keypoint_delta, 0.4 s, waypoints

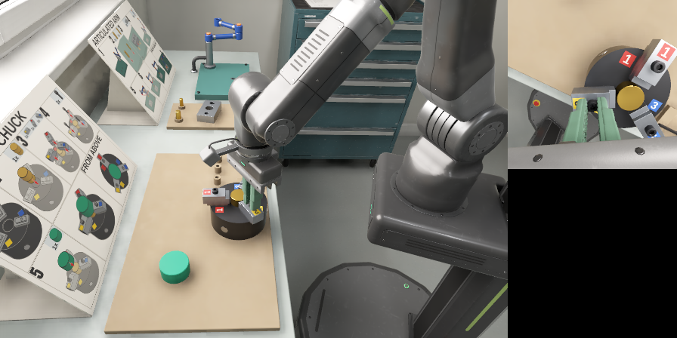R 15 490 495, 1 100 0, -58 1 82, 12. Base. Camera 602, 2 64 77, 100 -4 0

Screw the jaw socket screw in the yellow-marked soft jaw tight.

R500500500508501487490501511 B500500500
